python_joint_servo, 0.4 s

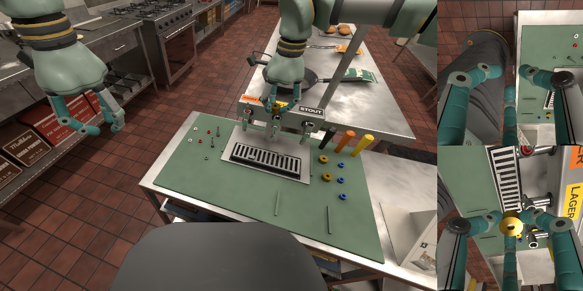R joints 118 28 -112 86 -97 102 -101, 540 -164 1073, 0 0 -100, 50 -86 0, 28, tips 0 -20 146, 19 11 146, -20 11 146. L joints 120 50 -87 118 -107 130 35, 375 229 1147, 0 0 -100, 98 17 0, 28, tips 0 22 147, 19 -11 146, -19 -11 146. Torso joints 351. Base. Head 0 48. Camera 105 0 1384, 67 0 -75, 0 -100 0
right.servo_j([2.066, 0.492, -1.957, 1.496, -1.686, 1.786, -1.756])
right.gripper.move(0.028)
right.move_thumb(0.000, -0.020, 0.146)
right.move_index(0.019, 0.011, 0.146)
right.move_middle(-0.020, 0.011, 0.146)
left.servo_j([2.093, 0.864, -1.511, 2.055, -1.870, 2.270, 0.617])
left.gripper.move(0.028)
left.move_thumb(0.000, 0.022, 0.147)
left.move_index(0.019, -0.011, 0.146)
left.move_middle(-0.019, -0.011, 0.146)
torso.move(0.351)
base.move(0.000, 0.000, 0.000)
head.move(0.001, 0.836)

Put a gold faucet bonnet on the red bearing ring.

right.servo_j([2.011, 0.214, -1.988, 1.048, -1.637, 1.849, -2.627])
right.gripper.move(0.012)
right.move_thumb(0.000, -0.012, 0.143)
right.move_index(0.010, 0.006, 0.142)
right.move_middle(-0.009, 0.005, 0.142)
left.servo_j([2.093, 0.864, -1.510, 2.055, -1.870, 2.269, 0.618])
left.gripper.move(0.027)
left.move_thumb(0.000, 0.021, 0.147)
